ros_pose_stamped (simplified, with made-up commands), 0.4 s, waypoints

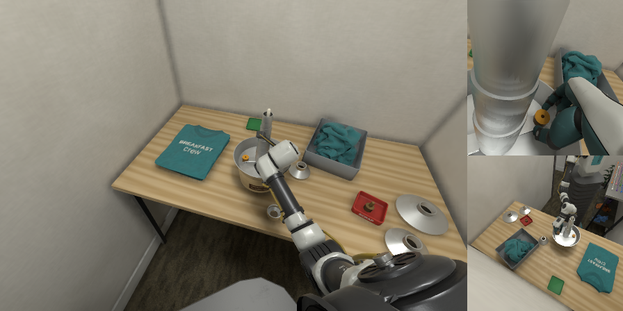R 527 -430 143, 32 1 -95, 42 -90 13, 16, tips 15 25 124, 15 69 125, 6 45 62, -10 42 56, -22 42 51. Base. Head -23 46. Camera 67 -34 751, 64 -27 -72, -39 -92 0
pose: {position: {x: 0.5266, y: -0.4303, z: 0.1429}, orientation: {x: 0.961, y: 0.224, z: 0.161, w: 0.032}}
gripper: {position: 0.0165}
thumb: {thumb_x: 0.0146, thumb_y: 0.0252, thumb_z: 0.1241}
index: {index_x: 0.0150, index_y: 0.0685, index_z: 0.1249}
middle: {middle_x: 0.0064, middle_y: 0.0449, middle_z: 0.0624}
ring: {ring_x: -0.0101, ring_y: 0.0416, ring_z: 0.0562}
little: {little_x: -0.0220, little_y: 0.0419, little_z: 0.0512}
base: {forward: 0.0000, left: 0.0000, turn_left: 0.000}
head: {pan: -0.399, tilt: 0.799}

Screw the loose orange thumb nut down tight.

pose: {position: {x: 0.5262, y: -0.4315, z: 0.1440}, orientation: {x: 0.803, y: 0.583, z: 0.123, w: -0.005}}
gripper: {position: 0.0181}
thumb: {thumb_x: 0.0144, thumb_y: 0.0235, thumb_z: 0.1240}
index: {index_x: 0.0148, index_y: 0.0704, index_z: 0.1249}
middle: {middle_x: 0.0064, middle_y: 0.0449, middle_z: 0.0634}
ring: {ring_x: -0.0101, ring_y: 0.0415, ring_z: 0.0572}
little: {little_x: -0.0214, little_y: 0.0412, little_z: 0.0513}
base: {forward: 0.0001, left: 0.0000, turn_left: 0.000}
head: {pan: -0.397, tilt: 0.799}
